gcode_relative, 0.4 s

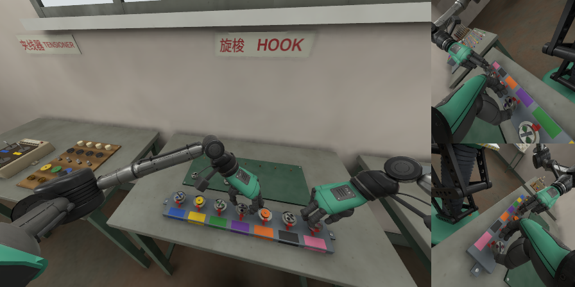R 381 -221 79, 0 0 -100, -22 97 0, 35, tips 15 22 125, 24 72 125, 6 73 125, -10 42 59, -22 41 53. L 384 -3 80, 1 0 -100, 21 98 0, 35, tips 15 -22 125, 24 -72 125, 7 -72 126, -10 -41 59, -22 -41 52. Base. Camera 126 19 525, 76 18 -62, 21 -98 -2

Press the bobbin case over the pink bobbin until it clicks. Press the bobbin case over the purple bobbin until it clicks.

T1 G91 G1 X-3.1 Y26.0 Z-0.4 A0.5 B0.0 C0.0 S36.1
T1 M100 (middle) 0.0 -1.5 0.1
T1 M100 (ring) 0.1 -0.7 5.1
T1 M100 (little) 0.2 -1.1 4.6
T2 G91 G1 X-3.9 Y-24.9 Z-0.3 A0.0 B0.0 C0.0 S36.1
T2 M100 (ring) 0.1 0.6 4.8
T2 M100 (little) 0.2 0.8 4.4
